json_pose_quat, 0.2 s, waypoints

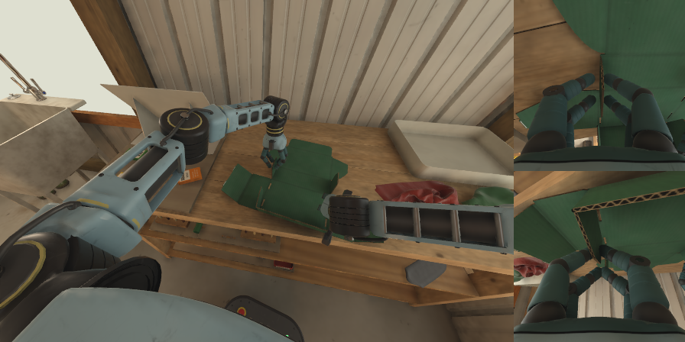R 465 -91 931, 60 -9 -79, 16 99 0, 0, tips 18 -7 130, 19 5 129, -19 8 129, -19 -2 129. L 602 148 907, -10 -9 -99, 3 -100 9, 10, tips 19 13 131, 19 -14 131, -19 -13 131, -19 14 131. Base. Head 22 48. Camera 127 30 1397, 62 25 -74, 38 -93 0
{"right": {"position": [0.465, -0.091, 0.931], "rotation": [0.322, 0.074, 0.943, -0.024], "gripper": 0.000, "thumb": [0.018, -0.007, 0.130], "index": [0.019, 0.005, 0.129], "middle": [-0.019, 0.008, 0.129], "ring": [-0.019, -0.002, 0.129]}, "left": {"position": [0.602, 0.148, 0.907], "rotation": [0.045, 0.998, 0.012, -0.050], "gripper": 0.010, "thumb": [0.019, 0.013, 0.131], "index": [0.019, -0.014, 0.131], "middle": [-0.019, -0.013, 0.131], "ring": [-0.019, 0.014, 0.131]}, "base": [0.000, 0.000, 0.000], "head": [0.385, 0.837]}

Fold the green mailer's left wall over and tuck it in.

{"right": {"position": [0.464, -0.092, 0.927], "rotation": [0.323, 0.075, 0.943, -0.025], "thumb": [0.020, 0.017, 0.116], "index": [0.017, -0.027, 0.105], "middle": [-0.019, -0.025, 0.105], "ring": [-0.019, 0.027, 0.106]}, "left": {"position": [0.602, 0.147, 0.905], "rotation": [0.045, 0.998, 0.013, -0.050], "gripper": 0.000, "thumb": [0.019, 0.007, 0.131], "index": [0.019, -0.008, 0.131], "middle": [-0.019, -0.007, 0.131], "ring": [-0.019, 0.008, 0.131]}, "head": [0.383, 0.837]}
